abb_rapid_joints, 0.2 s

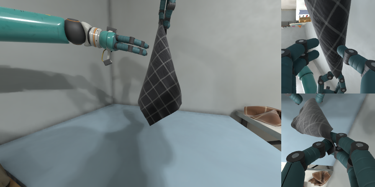R joints 133 56 -64 79 97 -105 55, 558 -130 404, 34 4 -94, 94 -1 34, 0, tips 0 -1 144, 12 4 148, -12 0 146. L joints 96 55 -56 88 -35 44 22, 551 -47 305, -1 -97 -22, 98 -4 17, 30, tips 0 24 145, 12 -23 146, -12 -23 146. Torso joints 424. Base. Head -5 8. Camera 194 -8 197, 99 -9 -14, -9 -100 0
T_ROB_R: MoveAbsJ [132.8,56.3,-64.4,78.7,96.9,-105.2,54.5], vmax, fine, tool0;
T_ROB_R: g_MoveTo 0.0;
T_ROB_R: Set_thumb [0.0,-1.4,143.6];
T_ROB_R: Set_index [11.5,4.4,148.0];
T_ROB_R: Set_middle [-11.5,0.1,146.4];
T_ROB_L: MoveAbsJ [95.5,55.4,-55.9,88.1,-34.8,44.4,21.5], vmax, fine, tool0;
T_ROB_L: g_MoveTo 30.4;
T_ROB_L: Set_thumb [0.0,24.3,145.3];
T_ROB_L: Set_index [11.5,-23.2,146.3];
T_ROB_L: Set_middle [-11.5,-23.2,146.2];
Set_torso [424.2];
Set_base [0.0,0.0,0.0];
Set_head [-5.0,8.1];

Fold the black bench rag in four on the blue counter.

T_ROB_R: g_MoveTo 0.1;
T_ROB_R: Set_thumb [0.0,23.5,126.6];
T_ROB_R: Set_index [11.5,-20.8,133.0];
T_ROB_R: Set_middle [-11.5,-21.4,132.8];
T_ROB_L: g_MoveTo 30.1;
T_ROB_L: Set_thumb [0.0,24.4,145.6];
T_ROB_L: Set_index [11.5,-23.7,146.2];
T_ROB_L: Set_middle [-11.5,-23.2,146.1];
Set_base [0.1,0.0,0.0];
